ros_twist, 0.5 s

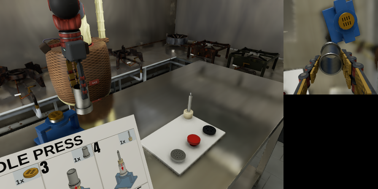R 555 -194 211, 0 0 -100, -100 1 0, 49. Base. Camera 1156 -380 518, -70 53 -48, 61 79 -1

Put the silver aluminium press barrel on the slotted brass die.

twist: {linear: {x: -0.080, y: -0.135, z: 0.019}, angular: {x: 0.01, y: 0.00, z: 0.71}}
gripper: {position: 0.040}
cmd_vel: {linear: {x: 0.000, y: 0.000}, angular: {z: 0.000}}
